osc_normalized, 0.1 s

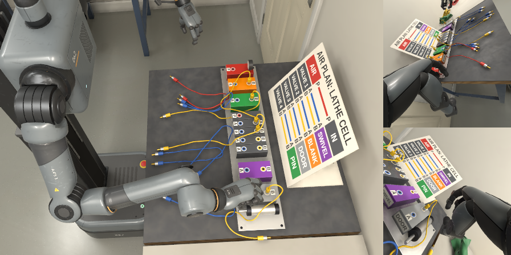R 601 -365 143, 51 -4 -86, 80 39 45, 10, tips 17 27 106, 25 63 108, 6 44 74, -13 40 66. L 439 354 124, 1 1 -100, -57 82 1, 39, tips 17 -8 116, 27 -84 117, 6 -44 75, -13 -40 66. Base. Camera 451 -737 1137, -2 54 -84, 100 -4 -5

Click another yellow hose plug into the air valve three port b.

[0.011, -0.032, -0.005, 0.060, 0.008, -0.096, 0.78, 0.000, -0.004, 0.007, 0.000, 0.016, 0.006, 0.000, 0.000, 0.007, 0.000, 0.000, 0.000, 0.000, 0.000, 0.000, 0.000, 0.000, 0.000, 0.17, 0.000, 0.000, 0.000, 0.000, 0.000, 0.000, 0.000, 0.000, 0.000, 0.000, 0.000, 0.000, 0.000, 0.000, 0.000]
